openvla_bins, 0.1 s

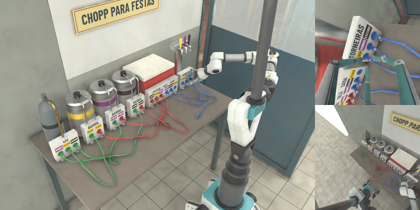R 239 -184 2019, -53 26 81, 37 93 -5, 37, tips 0 -23 199, 23 14 199, -21 12 199. Base. Camera 1973, 1 -79 -61

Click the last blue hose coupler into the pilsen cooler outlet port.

130 131 119 127 115 112 51 128 128 128 128 128 128 128 128 128 128 128 128
